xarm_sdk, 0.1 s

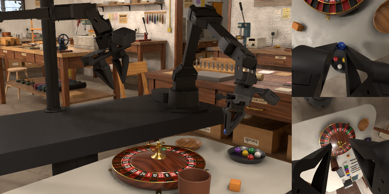R 328 7 1029, 11 30 -95, -22 94 27, 38. L 503 266 890, 3 -32 -95, -79 58 -22, 16. Camera 1155 -452 1198, -81 54 -22, 56 83 0
right.set_servo_cartesian([328.3, 7.0, 1029.2, 164.2, 9.7, -169.8])
right.set_gripper_position(489)
left.set_servo_cartesian([503.4, 265.7, 889.6, -167.0, -13.5, -129.2])
left.set_gripper_position(208)

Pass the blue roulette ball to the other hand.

right.set_servo_cartesian([342.1, 10.9, 1025.5, 157.9, 13.3, -167.7])
left.set_servo_cartesian([497.0, 248.7, 908.1, -161.3, -19.0, -131.8])
left.set_gripper_position(80)
